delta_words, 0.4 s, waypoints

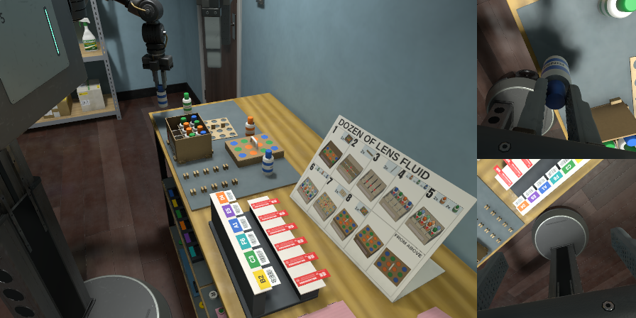R -30 167 555, 0 100 0, -9 0 -100, 110. L -317 551 1311, 0 100 0, 98 0 -18, 21. Base. Camera 730, 0 58 82, 100 -1 0

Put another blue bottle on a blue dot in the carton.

R right 1 near 1 L right 44 up 57 near 104 cw 5 close 21 B500500500
